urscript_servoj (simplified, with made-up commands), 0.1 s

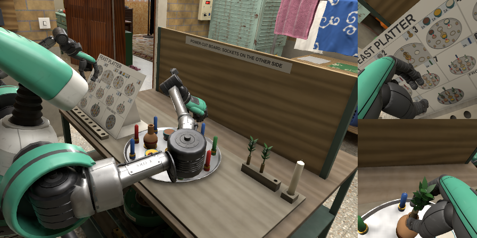R joints 110 19 -82 81 -128 84 -77, 679 -4 144, 25 30 -92, 82 -57 3, 19, tips 15 28 125, 23 61 125, 6 63 126, -10 41 62, -22 40 56. L joints 116 96 -69 111 87 -88 20, 449 460 210, -1 1 -100, -99 -12 1, 25, tips 15 -27 124, 23 -67 126, 7 -67 125, -10 -40 66, -22 -39 60. Torso joints 154. Base. Camera -29 -672 620, 61 65 -45, 75 -65 7
right: servoj([1.9168, 0.3296, -1.4364, 1.4131, -2.2300, 1.4748, -1.3400])
right: rq_move(204)
right: set_thumb([0.015, 0.028, 0.125])
right: set_index([0.023, 0.061, 0.125])
right: set_middle([0.006, 0.063, 0.126])
right: set_ring([-0.010, 0.041, 0.062])
right: set_little([-0.022, 0.040, 0.056])
left: servoj([2.0317, 1.6832, -1.2047, 1.9291, 1.5225, -1.5276, 0.3499])
left: rq_move(188)
left: set_thumb([0.015, -0.027, 0.124])
left: set_index([0.023, -0.067, 0.126])
left: set_middle([0.007, -0.067, 0.125])
left: set_ring([-0.010, -0.040, 0.066])
left: set_little([-0.022, -0.039, 0.060])
set_torso([0.154])
set_base([0.000, 0.000, 0.0000])

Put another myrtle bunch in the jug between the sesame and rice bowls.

right: servoj([1.9173, 0.3326, -1.4357, 1.4161, -2.2291, 1.4751, -1.3406])
right: rq_move(187)
right: set_thumb([0.015, 0.027, 0.125])
right: set_index([0.023, 0.067, 0.125])
right: set_middle([0.006, 0.067, 0.126])
right: set_ring([-0.010, 0.040, 0.065])
right: set_little([-0.021, 0.040, 0.057])
left: rq_move(187)
left: set_index([0.024, -0.067, 0.126])
left: set_middle([0.007, -0.067, 0.126])
left: set_little([-0.021, -0.039, 0.059])
set_base([0.000, 0.000, -0.0001])
